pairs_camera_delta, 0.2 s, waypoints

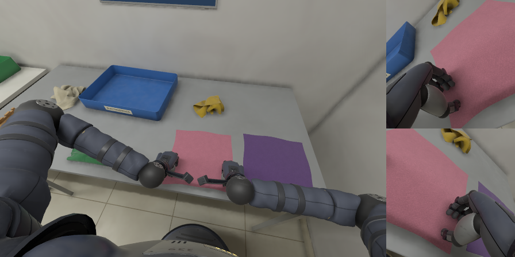R 129 202 637, 0 62 79, 17 -78 61, 30, tips 15 25 124, 21 69 125, 4 69 125, -13 69 122, -28 71 109. L -84 172 661, 0 61 79, -18 78 -60, 30, tips 15 -25 124, 21 -70 125, 4 -69 125, -13 -70 122, -27 -71 110. Base. Head 10 52. Camera 642, 0 -61 -79

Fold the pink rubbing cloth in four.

R: position x=-2 y=+7 z=-4 rotation rx=-0.1 ry=+0.0 rz=+0.0 grip=+1 thumb thumb_x=+0 thumb_y=+0 thumb_z=+0 index index_x=+0 index_y=+0 index_z=+0 middle middle_x=+0 middle_y=+0 middle_z=+0 ring ring_x=+0 ring_y=-1 ring_z=+0 little little_x=+0 little_y=+0 little_z=+0 | L: position x=-2 y=+8 z=-4 rotation rx=-0.2 ry=+0.0 rz=+0.2 grip=-1 thumb thumb_x=-1 thumb_y=+1 thumb_z=+0 index index_x=+0 index_y=+1 index_z=+0 middle middle_x=+0 middle_y=+1 middle_z=+0 ring ring_x=+0 ring_y=+0 ring_z=+0 little little_x=+0 little_y=+0 little_z=+0 | base forward=+0 left=+0 turn_left=+0.0 | head pan=+0.1 tilt=+0.0
